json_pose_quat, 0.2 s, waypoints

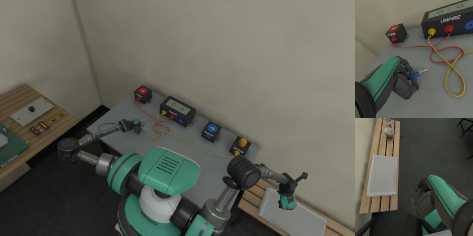R 500 -480 129, 35 20 -91, -41 -84 -34, 12, tips 17 28 106, 17 66 108, 7 44 74, -10 40 66, -21 39 60. L 428 460 43, 16 -21 -96, -83 -56 -2, 0, tips 18 -37 105, 18 -60 107, 6 -45 63, -10 -43 56, -22 -42 51. Base. Camera -210 -198 1230, 57 33 -75, 57 -82 7
{"right": {"position": [0.500, -0.480, 0.129], "rotation": [0.144, -0.949, 0.239, -0.149], "gripper": 0.012, "thumb": [0.017, 0.028, 0.106], "index": [0.017, 0.066, 0.108], "middle": [0.007, 0.044, 0.074], "ring": [-0.010, 0.040, 0.066], "little": [-0.021, 0.039, 0.060]}, "left": {"position": [0.428, 0.460, 0.043], "rotation": [0.055, 0.875, -0.464, 0.123], "gripper": 0.000, "thumb": [0.018, -0.037, 0.105], "index": [0.018, -0.060, 0.107], "middle": [0.006, -0.045, 0.063], "ring": [-0.010, -0.043, 0.056], "little": [-0.022, -0.042, 0.051]}, "base": [0.000, 0.000, 0.000]}

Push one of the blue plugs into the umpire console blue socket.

{"right": {"position": [0.501, -0.480, 0.129], "index": [0.017, 0.066, 0.107]}, "left": {"position": [0.455, 0.428, 0.057], "rotation": [0.074, 0.914, -0.382, 0.112], "thumb": [0.020, -0.056, 0.093], "index": [0.023, -0.040, 0.092], "ring": [-0.011, -0.042, 0.056], "little": [-0.021, -0.042, 0.051]}}
